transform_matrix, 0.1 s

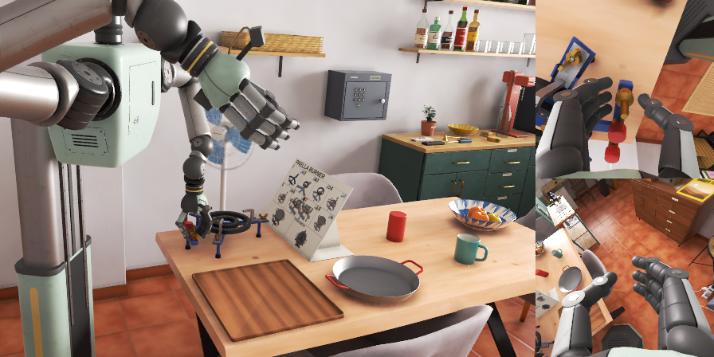R 495 -411 642, 79 9 -60, -4 -98 -19, 22, tips 0 -20 144, 23 19 147, 0 19 147, -23 19 147. L 174 384 93, 1 0 -100, -80 -60 -1, 38, tips 0 29 145, 23 -26 146, 0 -27 147, -23 -26 146. Base. Camera 538 -1171 789, -7 95 -29, 99 10 6
right matrix: 0.609 -0.037 0.792 0.495 -0.176 -0.980 0.089 -0.411 0.773 -0.194 -0.603 0.642; gripper: 0.022; thumb: 0.000 -0.020 0.144; index: 0.023 0.019 0.147; middle: 0.000 0.019 0.147; ring: -0.023 0.019 0.147
left matrix: 0.597 -0.802 0.008 0.174 -0.802 -0.597 0.004 0.384 0.001 -0.009 -1.000 0.093; gripper: 0.038; thumb: 0.000 0.029 0.145; index: 0.023 -0.026 0.146; middle: 0.000 -0.027 0.147; ring: -0.023 -0.026 0.146
base: 0.000 0.000 0.000

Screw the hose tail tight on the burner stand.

right matrix: 0.608 -0.037 0.793 0.495 -0.176 -0.980 0.089 -0.411 0.774 -0.194 -0.603 0.642
left matrix: 0.745 -0.667 0.014 0.173 -0.667 -0.745 0.004 0.383 0.008 -0.013 -1.000 0.091; gripper: 0.023; thumb: 0.000 0.021 0.145; index: 0.023 -0.018 0.146; middle: 0.000 -0.018 0.147; ring: -0.023 -0.018 0.146
